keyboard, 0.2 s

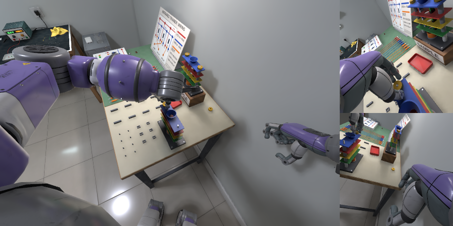R 320 403 152, -17 98 -2, -16 0 99, 30, tips 16 16 107, 16 78 108, 6 44 74, -10 40 66. L -19 437 362, 0 100 0, 32 0 -95, 26, tips 15 -26 125, 23 -66 126, 6 -67 125, -10 -40 66. Base. Camera 605, 0 82 58, 100 0 0

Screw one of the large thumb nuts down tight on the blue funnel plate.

L> a1 s1 e6 x10 thumb 0 -2 0 index 0 2 0 middle 0 2 0
